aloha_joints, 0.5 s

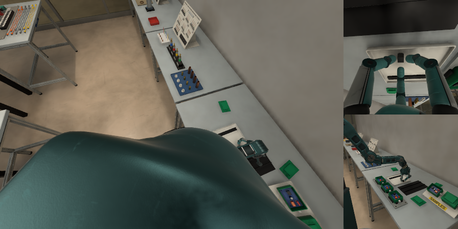R joints 49 24 61 -6 -52 -143, 425 -349 34, 21 19 -96, -21 97 15, 27, tips 0 -22 152, 19 11 153, -19 11 152. Torso joints 836. Base. Camera 86 26 859, 39 19 -90, 43 -90 0
[0.856, 0.422, 1.065, -0.112, -0.901, -2.489, 0.18, 0.000, -0.022, 0.152, 0.019, 0.011, 0.153, -0.019, 0.011, 0.152, 0.836, 0.000, 0.000, 0.000]

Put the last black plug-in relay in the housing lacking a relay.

[0.856, 0.425, 1.044, -0.115, -0.881, -2.484, 0.12, 0.000, -0.017, 0.152, 0.014, 0.008, 0.153, -0.015, 0.009, 0.152, 0.836, 0.000, 0.000, 0.000]
